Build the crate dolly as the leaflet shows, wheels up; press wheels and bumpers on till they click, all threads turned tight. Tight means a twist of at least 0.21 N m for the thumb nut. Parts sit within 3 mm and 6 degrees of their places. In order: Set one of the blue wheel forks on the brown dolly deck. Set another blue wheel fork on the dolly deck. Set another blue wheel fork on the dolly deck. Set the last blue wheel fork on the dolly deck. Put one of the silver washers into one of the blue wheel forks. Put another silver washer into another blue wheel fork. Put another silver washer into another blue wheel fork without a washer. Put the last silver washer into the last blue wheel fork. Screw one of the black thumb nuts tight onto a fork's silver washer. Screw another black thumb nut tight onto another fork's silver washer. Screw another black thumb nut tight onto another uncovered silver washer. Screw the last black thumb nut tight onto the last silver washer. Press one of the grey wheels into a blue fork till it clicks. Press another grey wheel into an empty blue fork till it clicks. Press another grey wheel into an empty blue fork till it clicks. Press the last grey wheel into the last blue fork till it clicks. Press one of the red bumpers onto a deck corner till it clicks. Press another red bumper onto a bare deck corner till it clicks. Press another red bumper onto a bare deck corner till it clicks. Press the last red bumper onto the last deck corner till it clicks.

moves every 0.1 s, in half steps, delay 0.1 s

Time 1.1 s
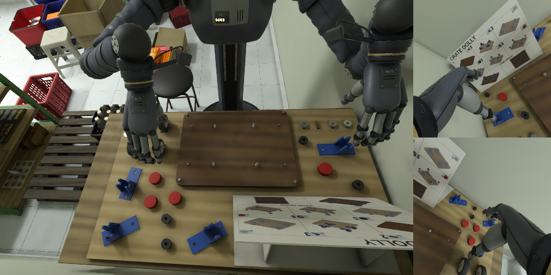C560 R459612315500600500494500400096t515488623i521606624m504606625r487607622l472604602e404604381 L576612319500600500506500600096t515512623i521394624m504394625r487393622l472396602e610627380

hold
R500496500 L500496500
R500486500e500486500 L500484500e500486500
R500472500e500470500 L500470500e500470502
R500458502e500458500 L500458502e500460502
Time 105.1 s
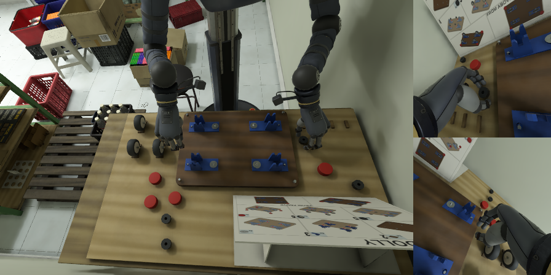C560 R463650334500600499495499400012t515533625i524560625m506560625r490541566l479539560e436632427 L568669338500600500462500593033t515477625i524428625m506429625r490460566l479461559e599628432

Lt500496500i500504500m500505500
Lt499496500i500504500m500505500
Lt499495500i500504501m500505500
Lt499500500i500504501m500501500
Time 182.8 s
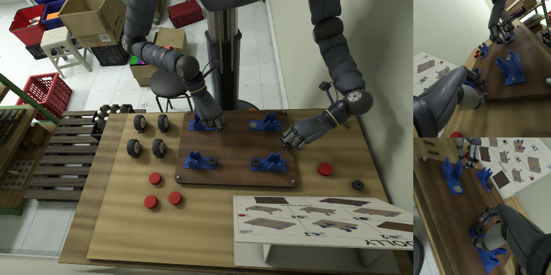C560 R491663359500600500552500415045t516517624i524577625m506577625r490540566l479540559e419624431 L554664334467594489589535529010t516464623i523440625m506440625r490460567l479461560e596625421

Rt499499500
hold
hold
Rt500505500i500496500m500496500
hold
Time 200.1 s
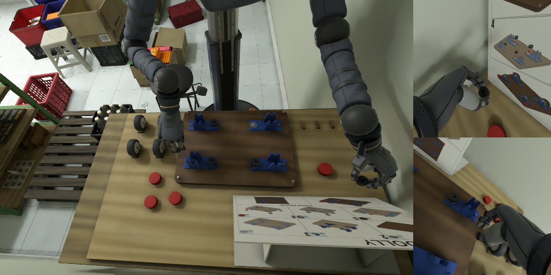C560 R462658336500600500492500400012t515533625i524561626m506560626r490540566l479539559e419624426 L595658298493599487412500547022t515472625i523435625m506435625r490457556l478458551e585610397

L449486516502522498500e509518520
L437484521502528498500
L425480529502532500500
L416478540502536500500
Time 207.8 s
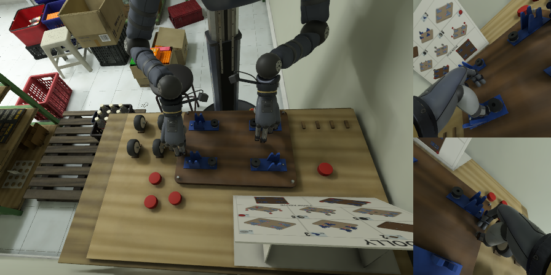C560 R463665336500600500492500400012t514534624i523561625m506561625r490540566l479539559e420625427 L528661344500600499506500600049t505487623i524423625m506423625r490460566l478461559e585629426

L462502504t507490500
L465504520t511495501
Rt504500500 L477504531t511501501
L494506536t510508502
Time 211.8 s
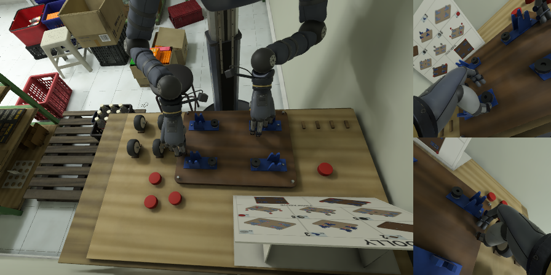C560 R462665336500600500492500400012t515534624i524561625m506561625r490540566l479539559e420625427 L527662353500600499506501600050t514487624i524423625m506423625r490460566l478461559e586631431

Lt501495500
Lt502494500
Lt502493500
Lt502493500
Rt502499501 L500504492t503492500
L511504485t503491500
L521504477
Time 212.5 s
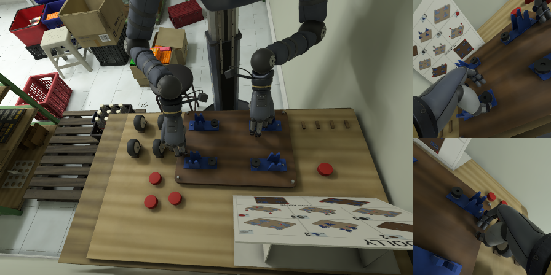C560 R462665336500600500492500400011t515534624i524561625m506561625r490540566l479539559e420625427 L527662352500600500506500600050t516488625i524423625m506423625r490460566l478461559e587631430

L521506467t501489500
L512506459t499486499
Rt502497500 L496504458t500483499
L478502461t502481498e483492471
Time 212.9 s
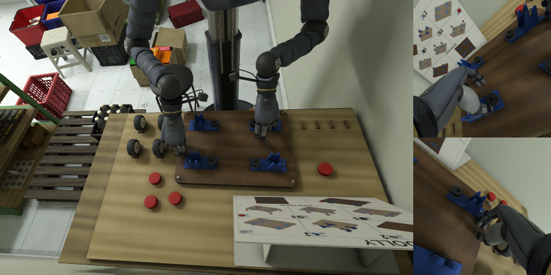C560 R463665336500600500492500400011t514534624i524561625m506561625r490540566l479539559e420625427 L530663347500600500506500600052t511490625i524423625m506423625r490460566l478461559e587630427

Rt503497501 L465500473t506481498
L462504494t505494499
Rt502504499i499498499m500498499 L470504511t501505501
Rt501513496i499494498m500494498r500500497l500500498 L481502521t499510501
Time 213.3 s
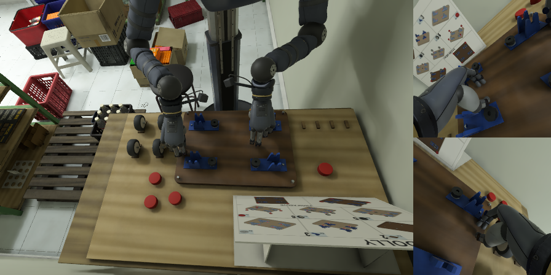C560 R462665335501600500492500400013t515533624i524560625m506561625r490540566l479539559e420625427 L524663344500600500506500600035t517473623i524423625m506423625r490460566l478461559e582630425

Rt500500501i500500501m500500501r501500500l501500500 L493502526
Rt500499501m500502501r500500501 L505504526t498508501
Rl500500501 L519506523t496511501
Rt500499501i500503500l500500501 L531504513t495510501
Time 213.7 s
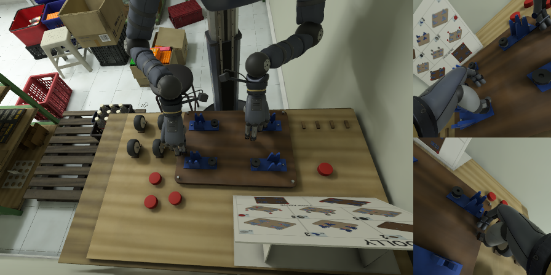C560 R462665336501600500492500400010t515534624i523558625m506559625r490540566l479539559e420625428 L523663350500600499506501600042t519480624i524423625m506423625r490460566l478461559e584631429

Rt500499501 L538506498t493508500
Ri501504500 L539506484502500498500t489508500
Rt500498501i500501500 L527502469t490500499
L510502462t495496499
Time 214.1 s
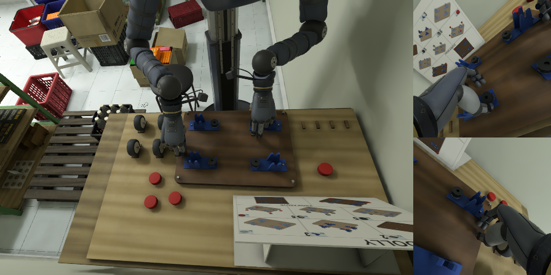C560 R463665336501600500492500400011t514534624i524561625m506560625r490540566l479539560e420625427 L530663350500600500505500600054t513492624i524423625m506423625r490460566l478461559e588630429

Rt502498501i500499500 L490502464t498495500
L479500469t501494500
L469502481t503494501
L464502496t508494501
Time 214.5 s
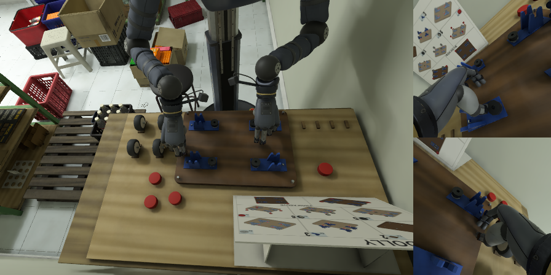C560 R463665336500600500492500400012t514533624i524561625m506560625r490540566l479539560e420625427 L528663344500600500506500600050t505488623i524423625m506423625r490460566l478461559e584629425

L464504512t510497501e484502499
Rt503499500 L471504525t512501501
L487504531t509506501
L503506534t506510501
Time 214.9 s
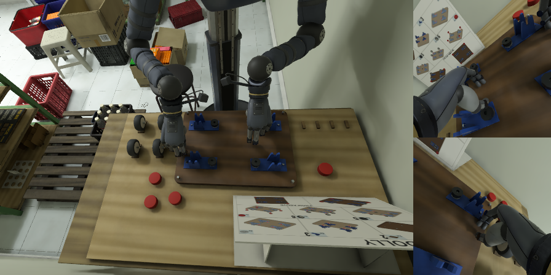C560 R462665335501600500492500400012t515533624i524561625m506560625r490540566l479539560e420625427 L522662348500600500506500600039t518477624i524423625m506423625r490460566l478461559e582630426

Rt502499501 L521506525t501509501
L527504513t498507500
L518504503t495505500
Rt502499501 L508502498t493502500
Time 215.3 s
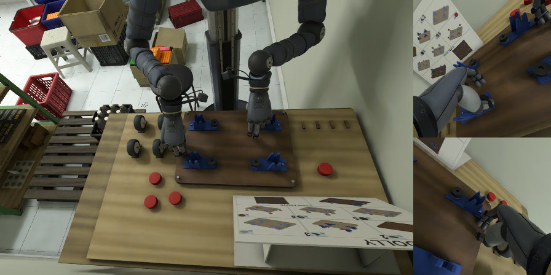C560 R462665336501600500492500400012t515533624i524561625m506560625r490540566l479539560e420625427 L526663352500600500506501600050t521487625i524423625m506423625r490460566l478461559e586631430

Lt493500500
Lt493498500
L502502496t494496500
L502502502t496495500
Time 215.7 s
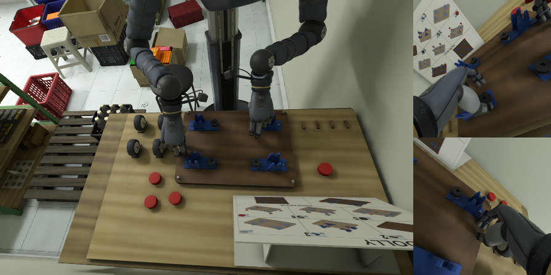C560 R462665336501600500492500400012t515533624i524561625m506560625r490540566l479539560e420625427 L527663352500600500506500600051t514489625i524423625m506423625r490460566l478461559e586631430

L500502510t498494499
L499502514
L499502514t502498500
Lt503500500
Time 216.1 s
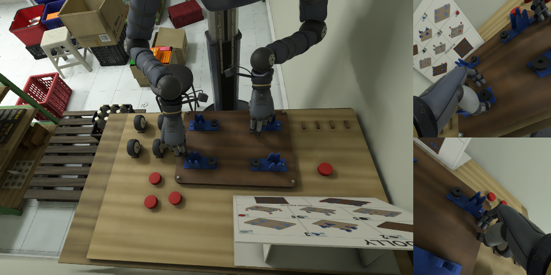C560 R462665336500600500492500400012t515533624i524561625m506560625r490540566l479539560e420625427 L527663355500600500506500600045t512483624i524423625m506423625r490460566l478461559e587631433

hold
L500502496t501501500
hold
L498502496
hold
Lt500495500i500504500m500505500
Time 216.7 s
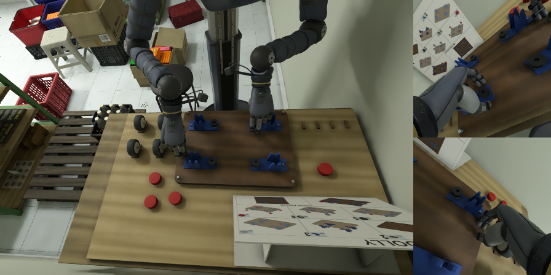C560 R462665336500600500492500400012t515533624i524561625m506560625r490540566l479539560e420625427 L527663356500600500506500600046t515484624i524423625m506423625r490460566l478461559e587632433

hold
Li500504500m500505500
Lt500496500i500504500m500505500
Lm500505500
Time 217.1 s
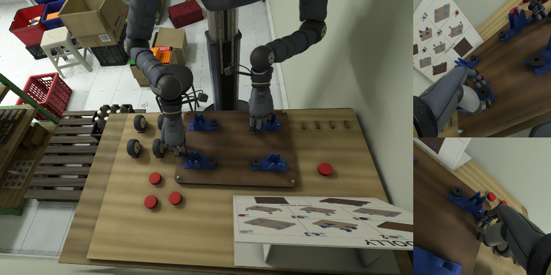C560 R462665336500600500492500400012t515533624i524561625m506560625r490540566l479539560e420625427 L527663356500600500506500600035t515479624i524428625m506429625r490460566l478461559e587632433

Lt500497500i500504500m500505500
Lt500496500i500503500m500505500
Lt500496500i500503500m500505500
Lt500496500i500503500m500499500
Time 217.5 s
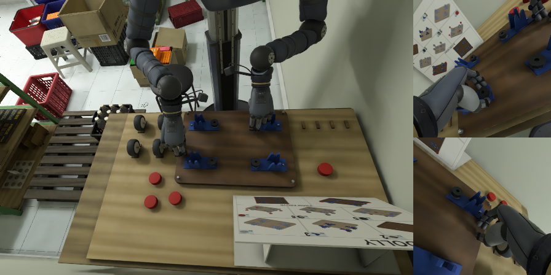C560 R462665336500600500492500400012t515533624i524561625m506560625r490540566l479539560e420625427 L527663356500600500506500600026t515474624i524432625m506434626r490460566l478461559e587632433

Lt500501500i500503500
Li500503501
Lt500499500i500499501m500501500
Lt501484496i499505498m500508497r500500499l501500499
Lt503471490i498512495m499514494r500500497l501500497
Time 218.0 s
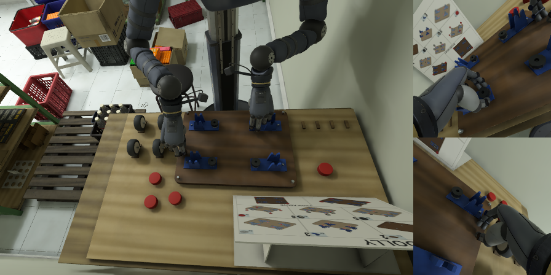C560 R462665336500600500492500400012t515533624i524561625m506560625r490540566l479539560e420625427 L527663356500600500506500600026t515474624i524434626m506433625r490460566l478461559e587632433

Li498513495
Lt503473490i498513496m499513495r500500497l501500497
L500500494500524500500m500513495r500500497
L500500494500570500500t503475491r500500497l500500498
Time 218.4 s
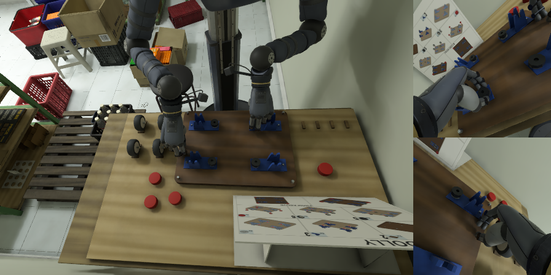C560 R462665336500600500492500400012t515533624i524561625m506560625r490540566l479539560e420625427 L527663356500600500508500600021t515471624i524435625m505435624r490460562l479461556e590631433

L498502496502600500500t502473490r500500497l500500498
L498502496502608500500t500469487i498514495m500514494r500500497l500500498
Rt502498501 L498500496500584502500t499466485i497516494m500515493l500499498e564444441
L498500494500540502500t496466484i497517494m500517493r500499498l500499498
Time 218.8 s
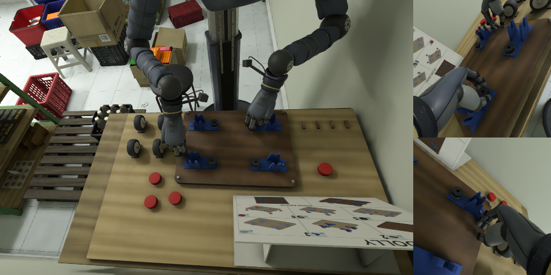C560 R463665335500600500492500400012t514533624i524561625m506560625r490540566l479539560e420625427 L527663356501600500571500570018t523469623i524436625m505437624r491460559l479460553e607620421

Lt493467485i498517494m500515493
Rt503499501 L498500496t491467485l500499499
L498500496r499499499
Lt494483494i499509497m501507497r500499500
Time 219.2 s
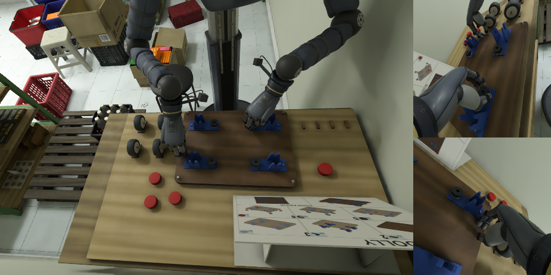C560 R462665335500600500492500400012t515533625i524561625m506560625r490540566l479539560e420625427 L527663356500600499577500563017t524469623i524436625m504438624r490459557l478459551e608619420

Lt501500500i499500500m501500500r500500501l500501500
Lt500502500i499498500m500499500r500501501
Lt499502500i499497500m500497500r500501500
Lt499503500i500496500m500497500
Lt497505500i500496500m500495500r500500502l501500502
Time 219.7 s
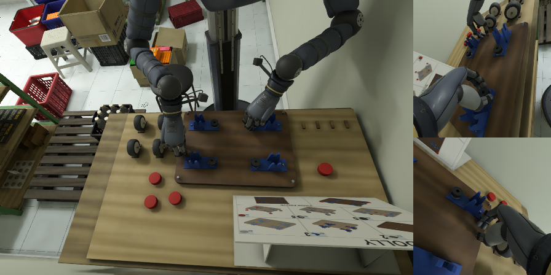C560 R462665336500600500492500400012t515533625i524561625m506560625r490540566l479539560e420625427 L527663356500600499577500563023t525472624i522433625m505435624r490459558l478460552e608619420

Lt493505500i501498500m501496500r500500504l501501503
Rt502498500 Lt493503501i501499501m501497501r500501504
L500504496502476500500t495501501i501499501m501498501r500502503l500501505
L498504496502432500500t497500500r500500502
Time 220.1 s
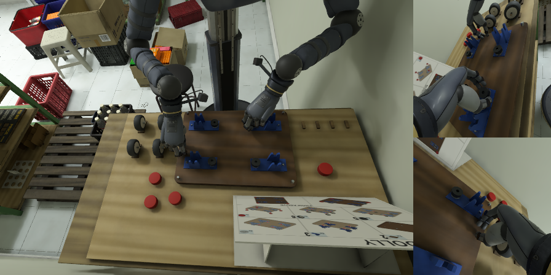C560 R462665335500600500492500400012t515533624i524561625m506560625r490540566l479539560e420625427 L527663356500600500576500565032t518477624i524430625m506430625r491460561l479461555e607620421

L496502498500402500500t498500500r500500502l500500503
L498500498500390498500r500500502l500500502
Rt503499501 L500500496500412498500
L498502496498458498500r500500502
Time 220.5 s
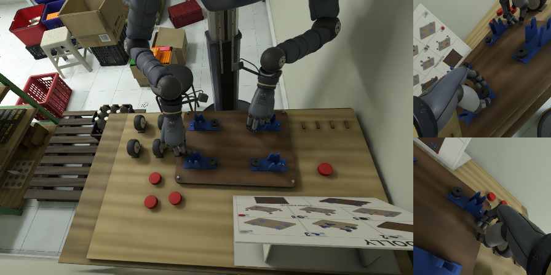C560 R462665335500600500492500400012t515533624i524561625m506560625r490540566l479539560e420625427 L527663356499600500516500599033t515477624i524430626m506430625r491461564l479461559e589631432

hold
Rt502499501 Lr499499501
L500502496502500500500
hold
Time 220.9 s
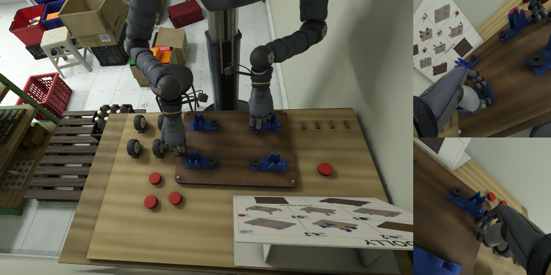C560 R462665335500600500492500400012t515533624i524560625m506560625r490540566l479539560e420625427 L527663356500600500506500600033t515477624i524430626m506430625r490460566l478461559e588631433

hold
L500502496t500495500i500506500m500505500
Rt502499501
Lt500495500i500507500m500505500
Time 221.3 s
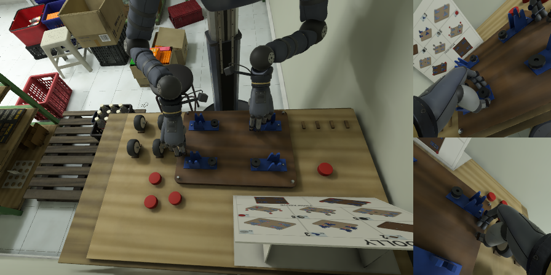C560 R462665336500600500492500400012t515533624i524560625m506560625r490540566l479539560e420625427 L527662356500600500506500600027t515475625i524433626m506432625r490460566l478461559e588631433

Lt499500500i500507500m500505500
Lt500492498i499505498m500503498
Rt502499501 Lt502477493i498511496m500510496r500499498l501499498
Lt504464485i497517493m500515493r500500497
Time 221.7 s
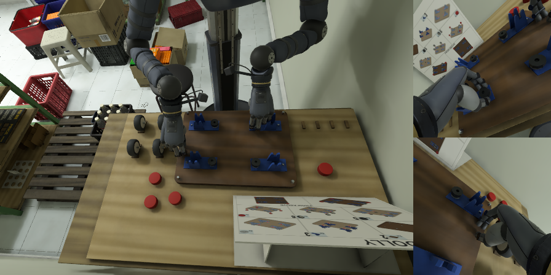C560 R462665335500600500492500400012t515533624i524560625m506560625r490540566l479539560e420625427 L527663356500600500506500600022t516473624i524436626m506435625r490460565l479461559e588631433

Lt504462483i497520492m499517492l501499497
L498502496500524500500t504462483i497521492m499518492r500500497
L498502494500568500500r500500497l500500498
L498502496502600500500t502463483r500500497l500500498
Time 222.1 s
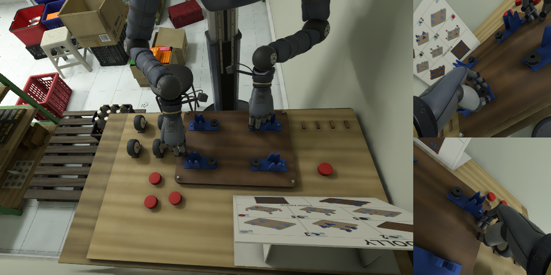C560 R462665336500600500492500400012t515534625i524560625m506560625r490540566l479539560e420625427 L527663356501600500538500592019t520471624i526437625m505437624r490460561l479460555e595629430

L498502496502610500500t500463483r500500497l500500498
L496502496500584502500e564442443
L496500496500540502500t495464483m501514493r500499497l500499498
L494500500502512502500
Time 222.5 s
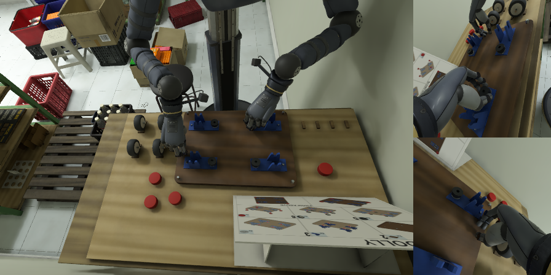C560 R462665335500600500492500400012t514533625i524560625m506560625r490540566l479539560e420625427 L527663356501600499577500564016t526470624i525436626m505440624r490459558l478459553e608618420

L494500500t490464483i495522491m501511494l500499498
Rt503499500
Lt494481494i497511496m501506497
Lt501500500i501500500m500501500l500500501
L494498500t500501500i501499500m500499500
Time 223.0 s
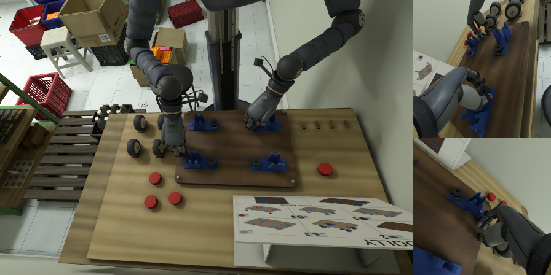C560 R462665335500600500492500400013t515533624i524560625m506560625r490540566l479539560e420625427 L527663356500600499577500563018t526471624i525435626m505440624r490459557l478459552e608618420

Rt504500501 Lt499502500i501498500m500497500
L494496502t499503500i500497500m500496500
L494494500t496507500i499493500m500491500r500500502l500500501
L498488498t493512500i499489500m501485500r500502503l500500503
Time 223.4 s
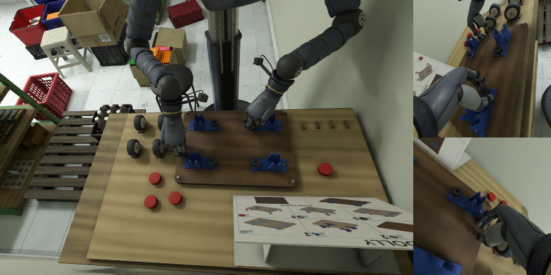C560 R462665336500600500492500400012t515533624i524560625m506560625r490540566l479539560e420625427 L527662356500600500578500563028t525475624i526431626m504434625r490459557l478459553e608618419

L500478496t492509500i499491499m502487500r500501505l501502505
L502468494t493505500i499495499m501493500l501501503
L500460494i499499500m501499501
L500468496r500500502l500500502
